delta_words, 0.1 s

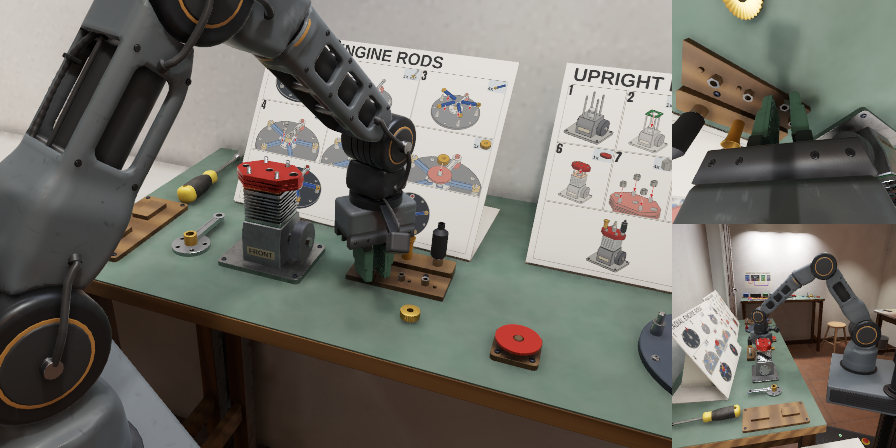R 59 463 728, 1 100 0, -92 0 -39, 17. Base. Camera 488, 1 48 88, 100 -2 0

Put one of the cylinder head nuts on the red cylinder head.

R right 0 tipaway 0 close 7 B500500500
